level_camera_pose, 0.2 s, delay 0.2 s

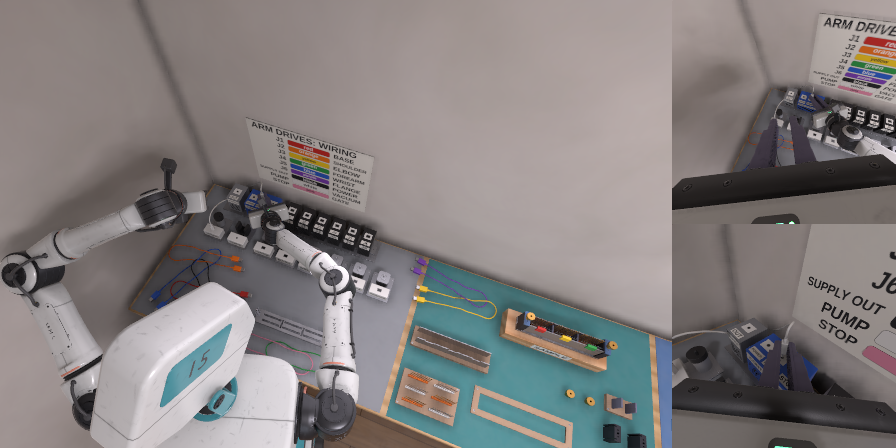R -238 1148 787, -29 47 84, 94 0 33, 11. L -350 823 557, -7 78 62, 99 0 12, 21. Base. Camera 1274, 2 86 51, 100 -3 0
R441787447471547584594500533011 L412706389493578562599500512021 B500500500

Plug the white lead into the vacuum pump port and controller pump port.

R441790447471547584594500533000
